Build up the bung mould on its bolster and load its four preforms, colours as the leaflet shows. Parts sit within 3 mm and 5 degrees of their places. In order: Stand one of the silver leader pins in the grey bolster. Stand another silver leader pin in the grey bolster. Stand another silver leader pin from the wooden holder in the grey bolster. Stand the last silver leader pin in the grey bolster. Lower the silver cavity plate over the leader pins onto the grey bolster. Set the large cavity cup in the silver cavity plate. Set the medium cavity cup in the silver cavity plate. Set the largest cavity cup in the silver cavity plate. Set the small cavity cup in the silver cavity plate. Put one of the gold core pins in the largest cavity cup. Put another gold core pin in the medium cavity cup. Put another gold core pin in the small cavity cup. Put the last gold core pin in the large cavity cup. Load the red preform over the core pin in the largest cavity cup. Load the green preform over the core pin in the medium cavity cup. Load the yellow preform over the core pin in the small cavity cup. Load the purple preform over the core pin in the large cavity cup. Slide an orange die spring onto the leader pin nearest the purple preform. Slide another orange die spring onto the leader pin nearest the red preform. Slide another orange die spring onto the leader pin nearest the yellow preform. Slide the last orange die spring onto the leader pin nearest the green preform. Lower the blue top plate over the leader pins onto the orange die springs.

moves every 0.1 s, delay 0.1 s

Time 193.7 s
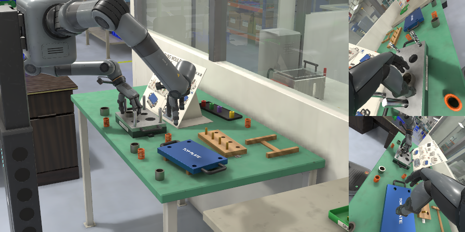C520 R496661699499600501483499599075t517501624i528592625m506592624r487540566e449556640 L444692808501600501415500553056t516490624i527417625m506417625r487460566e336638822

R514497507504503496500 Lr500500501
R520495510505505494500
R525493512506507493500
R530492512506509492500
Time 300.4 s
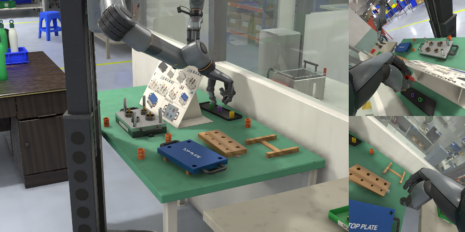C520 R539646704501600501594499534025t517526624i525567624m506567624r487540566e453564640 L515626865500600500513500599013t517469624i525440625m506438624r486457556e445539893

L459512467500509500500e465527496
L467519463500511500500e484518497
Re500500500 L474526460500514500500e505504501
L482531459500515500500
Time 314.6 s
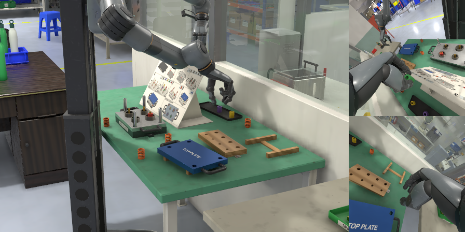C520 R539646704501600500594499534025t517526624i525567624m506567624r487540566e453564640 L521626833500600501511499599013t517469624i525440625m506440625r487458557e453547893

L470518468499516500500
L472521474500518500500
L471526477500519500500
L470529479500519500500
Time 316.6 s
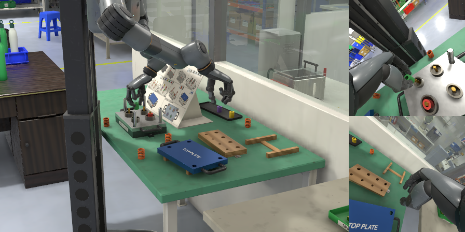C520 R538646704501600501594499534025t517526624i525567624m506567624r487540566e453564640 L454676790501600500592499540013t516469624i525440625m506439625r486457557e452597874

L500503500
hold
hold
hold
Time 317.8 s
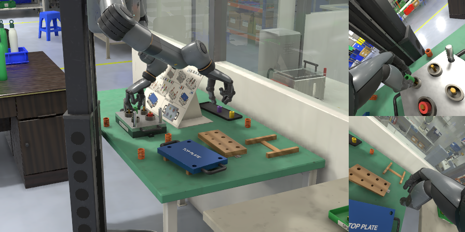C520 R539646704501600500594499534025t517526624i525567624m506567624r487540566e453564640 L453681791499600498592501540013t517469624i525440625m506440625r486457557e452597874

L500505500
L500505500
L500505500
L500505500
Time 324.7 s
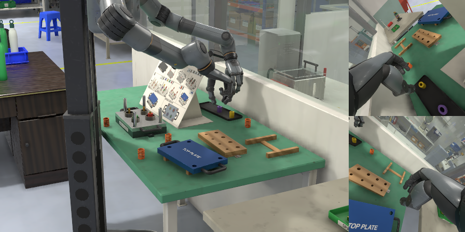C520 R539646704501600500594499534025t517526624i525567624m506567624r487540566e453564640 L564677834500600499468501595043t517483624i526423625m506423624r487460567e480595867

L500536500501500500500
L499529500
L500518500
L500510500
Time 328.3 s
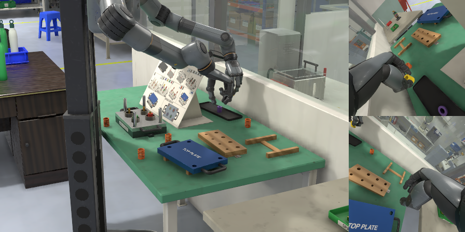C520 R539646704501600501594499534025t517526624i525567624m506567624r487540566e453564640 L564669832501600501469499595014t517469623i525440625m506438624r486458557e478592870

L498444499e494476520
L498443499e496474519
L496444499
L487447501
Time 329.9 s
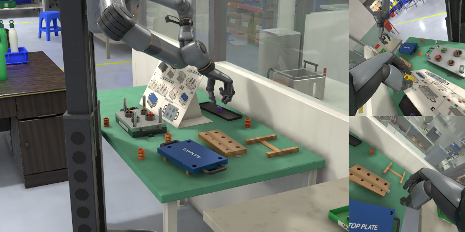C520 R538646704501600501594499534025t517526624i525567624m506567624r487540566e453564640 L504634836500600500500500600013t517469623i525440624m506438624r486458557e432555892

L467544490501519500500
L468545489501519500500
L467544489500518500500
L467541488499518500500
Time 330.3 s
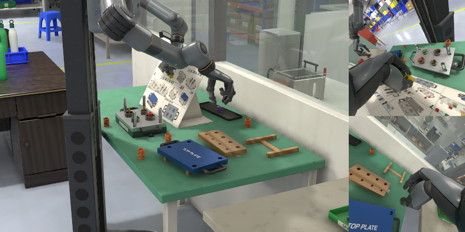C520 R539646704501600500594499534025t517526624i525567624m506567624r487540566e453564640 L490653831501600500528500596013t517469623i525440624m506438624r486458557e434559892

L467538487500518500500
L466532484500513500500
L465525481500508501500
L464518477500505501500
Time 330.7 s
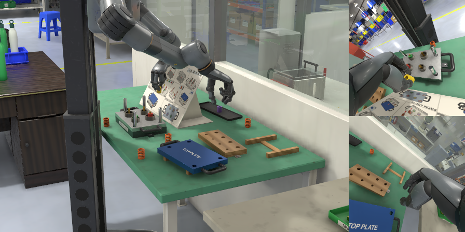C520 R539646704501600500594499534025t517526624i525567624m506567624r487540566e453564640 L474670824500600500549500587013t517469623i525440624m506438624r486458557e433571889

L465513476500503500500
L472513480500502500500
L481514486500501500500
L491512494
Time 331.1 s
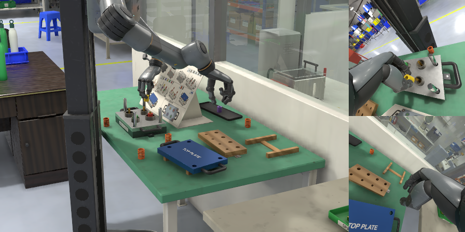C520 R538646704501600501594499534025t517526624i525567624m506567624r487540566e453564640 L463675816500600500552500585013t517469623i525440624m506438624r486458557e429575886

L497507499
hold
hold
L500500500
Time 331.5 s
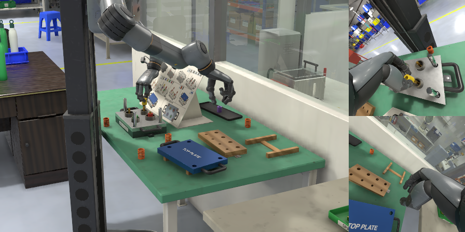C520 R539646704501600500594499534025t517526624i525567624m506567624r487540566e453564640 L461678815500600500552500585013t517469623i525440624m506438624r486458557e428577885

hold
hold
L499502501500500499500
L498504502500500498500
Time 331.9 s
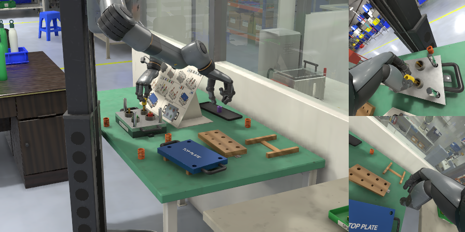C520 R539646704501600501594499534025t517526624i525567624m506567624r487540566e453564640 L461678815500600500552500585013t517469623i525440624m506438624r486458557e428577885

L498505502500500497500
L498505501499500497500
L498505501
L499505500
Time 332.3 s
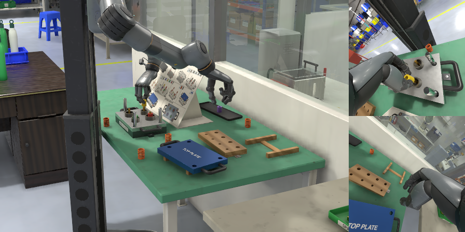C520 R539646704501600501594499534025t517526624i525567624m506567624r487540566e453564640 L461680816504600499552499585013t517469623i525440624m506438624r486458557e426577885

L500506500
L500506500
L500506500
L500505501
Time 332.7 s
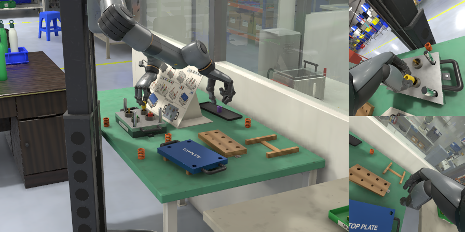C520 R539646704501600501594499534025t517526624i525567624m506567624r487540566e453564640 L461683816504600499552499585013t517469623i525440624m506438624r486458557e426579884

L501505501
L501505500
L500506500t502491498m500506498
L499506500
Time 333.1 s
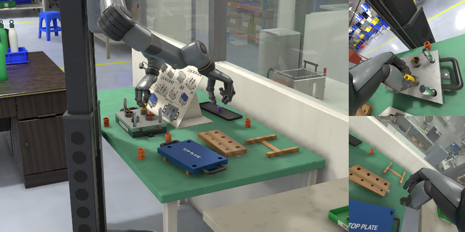C520 R539646704501600500594499534025t517526624i525567624m506567624r487540566e453564640 L461685816504600499552499585014t517469623i525440624m506438624r486458557e427580883

L500506500
L500505500
L500505500
L500505500
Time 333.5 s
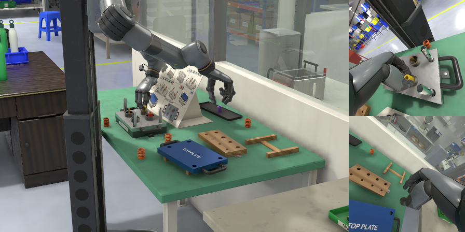C520 R539646704501600501594499534025t517526624i525567624m506567624r487540566e453564640 L461688816504600499552499585014t518470624i525440624m506439624r486458557e427582882

L500503500
L500501500
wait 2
L500499500t500495499i500502500m500502499
L500498500t500499500i500501500m500501500
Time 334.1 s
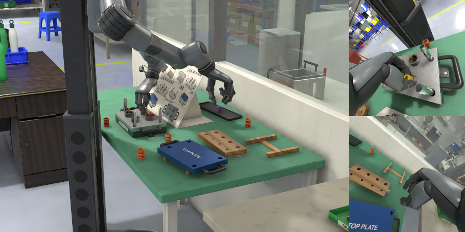C520 R539646704501600501594499534025t517526624i525567624m506567624r487540566e453564640 L461689816504600499552499585014t518470624i525440624m506439624r486458557e427583882

Lt500501500i500499500m500499500
Lt500502500i500498500m500498500
Lt500502500i500497500m500498500
Lt500502500i500497500m500497500
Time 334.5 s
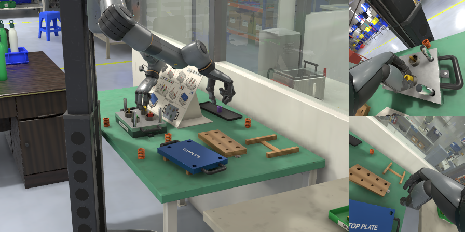C520 R539646704501600501594499534025t517526624i525567624m506567624r487540566e453564640 L461688816504600499552499585017t517472624i525438625m506437624r486458557e427582882

Lt500507500i501491500m500492500r500501504
Lt500507500i501490500m500491500r500502506
Lr500502507
Lr500501505
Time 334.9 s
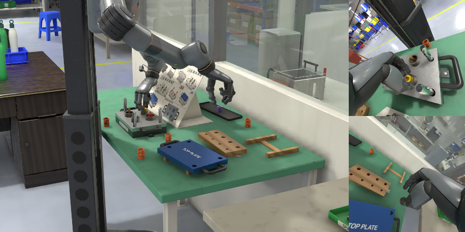C520 R539646704501600501594499534025t517526624i525567624m506567624r487540566e453564640 L461688816504600499552499585031t517477624i526430625m506430625r487459560e427582882

Lr500500504
L501496501t500504500i500497500m500497500
L502489502i500496500m500496500
L509480507m500497500
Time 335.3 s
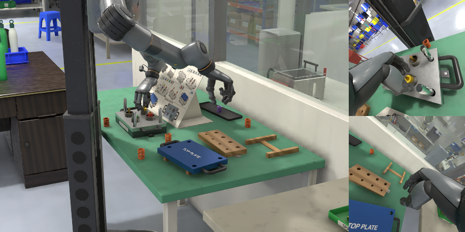C520 R539646704501600501594499534025t517526624i525567624m506567624r487540566e453564640 L461688816504600499552499585038t517480624i526426625m506426625r487460566e427582882

L521471515500499500500e507479512
L530466521500498500500
L533464524500497501500
L533463524500495501500
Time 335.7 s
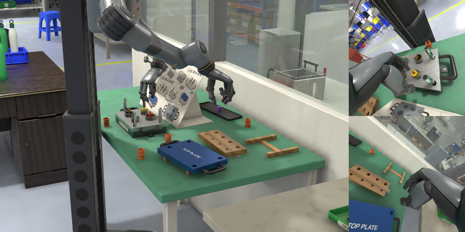C520 R538646704501600501594499534025t517526624i525567624m506567624r487540566e453564640 L469676822504600499551499586043t517483624i526423625m506423625r487460566e430573887

L531463523500492501500
L530462523500489501500
L528460523500486501500e502463506
L528459523500484501500e495467503
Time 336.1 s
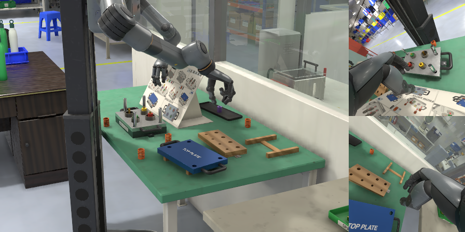C520 R539646704501600501594499534025t517526624i525567624m506567624r487540566e453564640 L482660832503600499542499591044t517483624i526423625m506423625r487460566e435558892

Re500500500 L528458524500484501500e488475500
L528459524500484501500
L529460523500483501500
L534463521500484501500e487511497
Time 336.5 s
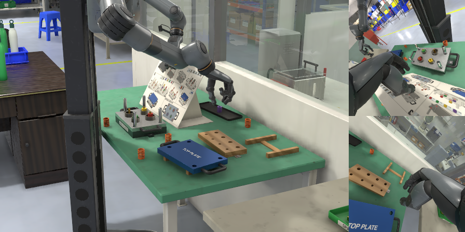C520 R539646704501600501594499534025t517526624i525567624m506567624r487540566e453564640 L493642841502600500520500598044t517483624i526423625m506423625r487460566e431548892

L540468519500485501500e500513500
L546475516500487501500
L550483511500490501500
L553491507500492500500
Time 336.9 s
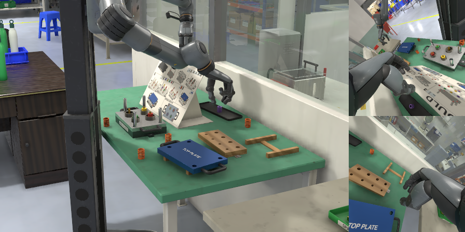C520 R538646704501600501594499534025t517526624i525567624m506567624r487540566e453564640 L512627850500600500496500600044t517483624i526423625m506423625r487460566e436550893

L552496504500493500500
L550501503500494500500
L550508503500493500500
L547518503500494499500
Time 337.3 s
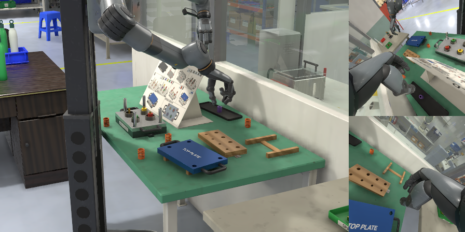C520 R539646704501600500594499534025t517526624i525567624m506567624r487540566e453564640 L532626852499600500488500599044t517483624i526423625m506423625r487460566e450551894

L538532502500496499500
L526545500
L514553499
L506555500e512531486
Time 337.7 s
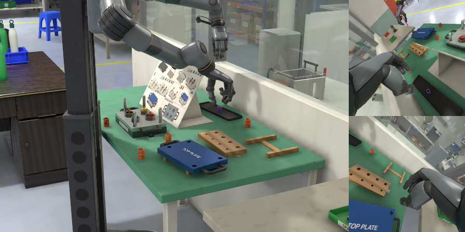C520 R539646704501600500594499534025t517526624i525567624m506567624r487540566e453564640 L548638853499600500481500598044t517483624i526423625m506423625r487460566e463567890

L502556500e510528485
L501556500
L501556500
L501553500
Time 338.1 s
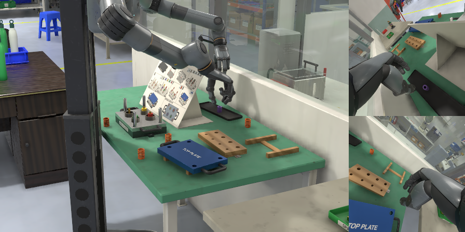C520 R538646704501600500594499534025t517526624i525567624m506567624r487540566e453564640 L551661853500600500481500598044t517483624i526423625m506423625r487460566e468580883

L500548500501500500500
L500542500
L499537500
L499530500
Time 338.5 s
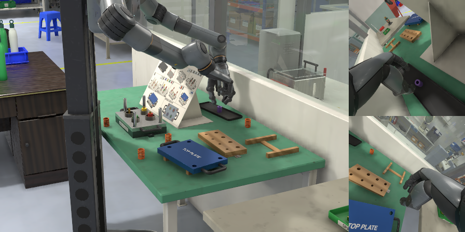C520 R539646704501600500594499534025t517526624i525567624m506567624r487540566e453564640 L551682854499600500481500598044t517483624i526423625m506423625r487460566e474591873

L500520500
L500511500
L500504500
hold
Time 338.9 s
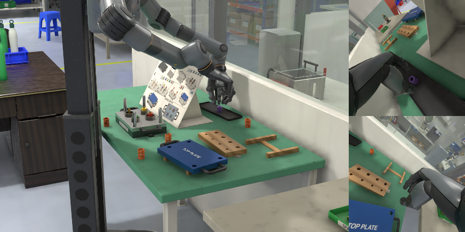C520 R539646704501600500594499534025t517526624i525567624m506567624r487540566e453564640 L551692854500600500481500598044t517483624i526423625m506423625r487460566e478595867

hold
L500500500
Lt500497500i500502500m500502500
L500503499t500494500i500505500m500505500
L500506498t500494500m500505500
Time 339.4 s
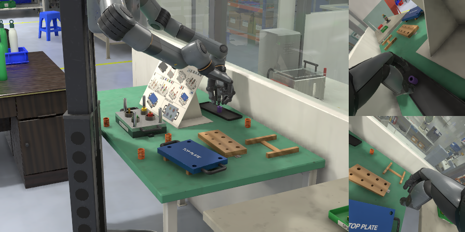C520 R539646704501600501594499534025t517526624i525567624m506567624r487540566e453564640 L551692854500600500481500598043t517483624i526423625m506423625r487460566e478595867

L500512497t500495500i500505500m500505500
L500517498t500495500i500505500m500505500
L500515499t500496500i500505500m500505500
L501510499t500495500i500505500m500505500
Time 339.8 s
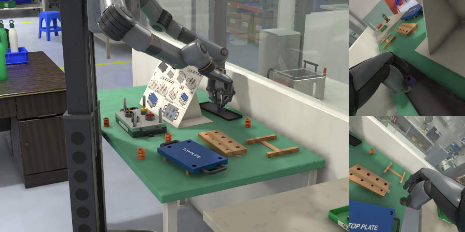C520 R539646704501600500594499534025t517526624i525567624m506567624r487540566e453564640 L551697853500600500481500598030t517476624i526430625m506430625r487460566e481597863

L500505499t500495500i500505500m500505500
Lt500495500i499505500m500505500
Lt500495500i499505500m500505500
Lt499500500i499506500m500501500
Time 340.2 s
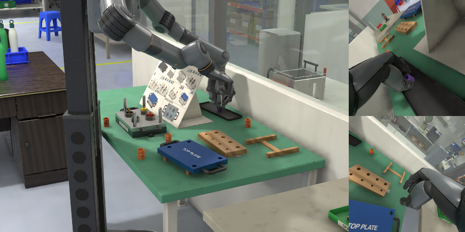C520 R539646704501600501594499534025t517526624i525567624m506567624r487540566e453564640 L552700852500600500481500598018t517470624i525436625m506436625r487460566e483598860

Li499506500
Lt500495499i500501500m500503499
Lt501489497i500501498m500505498r500500498
Lt501491498i500500499m500503499r500500497
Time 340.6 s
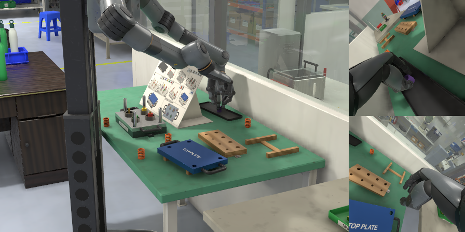C520 R539646704501600501594499534025t517526624i525567624m506567624r487540566e453564640 L551700852500600500481500598016t516471624i525440625m506437625r487460566e483598860

Lt501492498i500502499m500503499
Lt501492498i500504499m500504498r500500497
L500500500m500505498r500500497
Lt501491498
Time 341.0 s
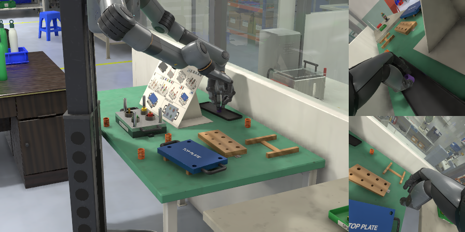C520 R539646704501600500594499534025t517526624i525567624m506567624r487540566e453564640 L551700853500600500481500598014t517468624i525439625m506437625r487459563e483598860

Lr500500497
L500495500
L500489500i500504499r500499497
L500480501m500505498e488491520
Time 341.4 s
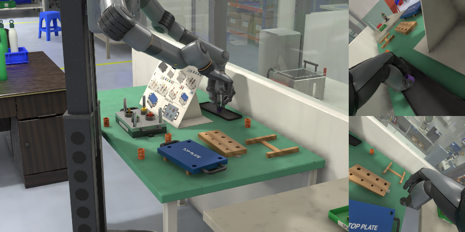C520 R539646704501600501594499534025t517526624i525567624m506567624r487540566e453564640 L551699852500600500481500598013t517468624i525439625m506437625r487459559e482598861

L500470500t501491497
L500461500t501490497i500505498m500506498r500499499
L500455500t501489497
L500451500r500499499
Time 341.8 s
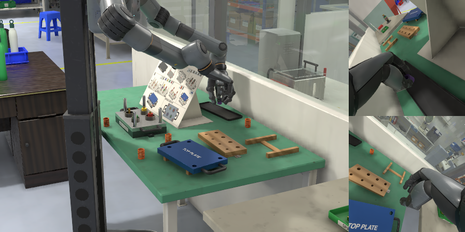C520 R539646704501600501594499534025t517526624i525567624m506567624r487540566e453564640 L552687853500600500481499598013t517468624i525439625m506437625r487458557e476593871

L500449500
L500448500
L501448500499500500500e491473518
L501449500e493472516
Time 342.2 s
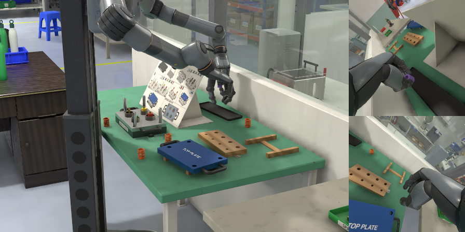C520 R539646704501600501594499534025t517526624i525567624m506567624r487540566e453564640 L551665853500600501481499598013t517468624i525439624m506438625r486457556e469583881

L501448500e494473514
L498449499e493473513
L496450498
L490453496
